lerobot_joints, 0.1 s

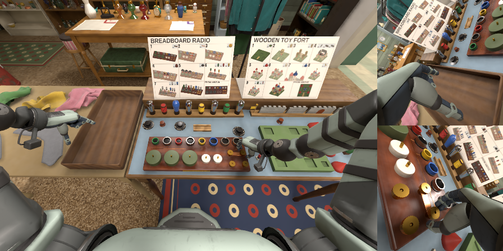R joints 134 22 -15 130 -28 19 -62, 413 -240 812, 0 0 -100, 87 49 0, 32, tips 12 17 104, 20 62 105, 5 62 105, -9 34 55. L joints 150 11 -58 116 -62 -18 -54, 402 386 976, 0 0 -100, -86 50 0, 61, tips 12 11 103, 13 -89 104, 5 -36 62, -9 -34 55. Torso joints 670. Base. Camera 125 1 1397, 59 1 -80, 2 -100 0
{"right_j1.pos": 133.8, "right_j2.pos": 22.4, "right_j3.pos": -15.1, "right_j4.pos": 129.7, "right_j5.pos": -28.0, "right_j6.pos": 19.4, "right_j7.pos": -61.6, "right_grip.pos": 40, "right_thumb_x.pos": 12.2, "right_thumb_y.pos": 16.8, "right_thumb_z.pos": 104.3, "right_index_x.pos": 19.7, "right_index_y.pos": 61.8, "right_index_z.pos": 104.9, "right_middle_x.pos": 5.2, "right_middle_y.pos": 61.9, "right_middle_z.pos": 105.1, "right_ring_x.pos": -8.7, "right_ring_y.pos": 34.0, "right_ring_z.pos": 55.2, "left_j1.pos": 150.2, "left_j2.pos": 11.0, "left_j3.pos": -58.5, "left_j4.pos": 116.2, "left_j5.pos": -62.1, "left_j6.pos": -18.5, "left_j7.pos": -54.3, "left_grip.pos": 76, "left_thumb_x.pos": 12.3, "left_thumb_y.pos": 10.8, "left_thumb_z.pos": 103.1, "left_index_x.pos": 12.6, "left_index_y.pos": -88.9, "left_index_z.pos": 103.8, "left_middle_x.pos": 4.9, "left_middle_y.pos": -36.4, "left_middle_z.pos": 62.2, "left_ring_x.pos": -8.7, "left_ring_y.pos": -33.7, "left_ring_z.pos": 54.9, "t1.pos": 670.3, "forward.pos": 0.0, "left.pos": 0.0, "turn_left.pos": 0.0}

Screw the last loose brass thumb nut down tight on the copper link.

{"right_j1.pos": 131.5, "right_j2.pos": 23.3, "right_j3.pos": -17.6, "right_j4.pos": 120.4, "right_j5.pos": -35.6, "right_j6.pos": -2.2, "right_j7.pos": -81.6, "right_grip.pos": 41, "right_thumb_x.pos": 12.1, "right_thumb_y.pos": 16.9, "right_thumb_z.pos": 104.4, "right_index_x.pos": 19.6, "right_index_y.pos": 61.3, "right_index_z.pos": 104.8, "right_middle_x.pos": 5.2, "right_middle_y.pos": 61.3, "right_middle_z.pos": 104.9, "right_ring_x.pos": -8.8, "right_ring_y.pos": 33.6, "right_ring_z.pos": 54.5, "left_j1.pos": 150.1, "left_j2.pos": 11.1, "left_j3.pos": -58.4, "left_j4.pos": 116.2, "left_j5.pos": -62.0, "left_j6.pos": -18.4, "left_j7.pos": -54.3, "left_grip.pos": 76, "left_thumb_x.pos": 12.4, "left_thumb_y.pos": 10.8, "left_thumb_z.pos": 103.2, "left_index_x.pos": 12.6, "left_index_y.pos": -89.8, "left_index_z.pos": 103.7, "left_middle_x.pos": 4.9, "left_middle_y.pos": -36.4, "left_middle_z.pos": 62.3, "left_ring_x.pos": -8.7, "left_ring_y.pos": -33.7, "left_ring_z.pos": 54.6, "t1.pos": 670.5, "forward.pos": 0.0, "left.pos": 0.1, "turn_left.pos": 0.0}
